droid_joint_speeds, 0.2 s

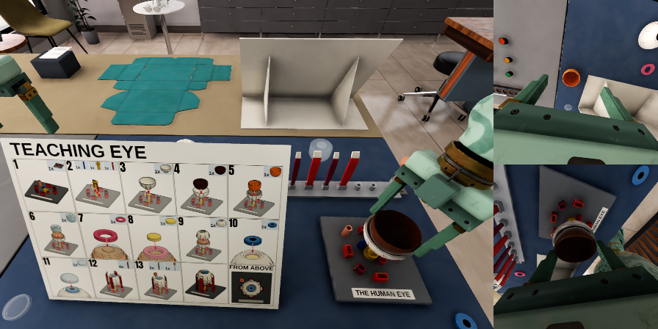R joints 89 71 -76 127 -106 103 -97, 370 -245 134, -17 29 -94, -86 -51 0, 75. L joints 136 62 -121 87 141 -112 57, 515 434 216, -1 1 -100, -1 -100 -1, 100. Torso joints 253. Base. Camera 181 2 486, 67 2 -74, 3 -100 0

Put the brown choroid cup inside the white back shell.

[-0.06, 0.01, -0.03, 0.00, -0.03, -0.08, 0.01, 0.36, 0.00, 0.00, 0.00, 0.01, 0.00, 0.00, 0.00, 0.09, 0.000, 0.000, 0.000, 0.00]
